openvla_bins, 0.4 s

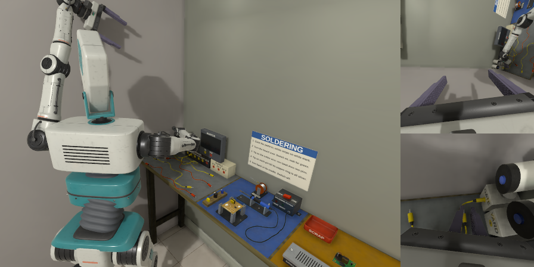R -210 137 1614, -30 57 77, 89 -12 44, 21. L -416 -519 1079, 65 24 72, -15 97 -19, 128. Base. Camera 1516, 4 -94 -34

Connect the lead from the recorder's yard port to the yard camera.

131 134 118 130 97 117 41 128 128 128 128 128 128 255 128 128 128
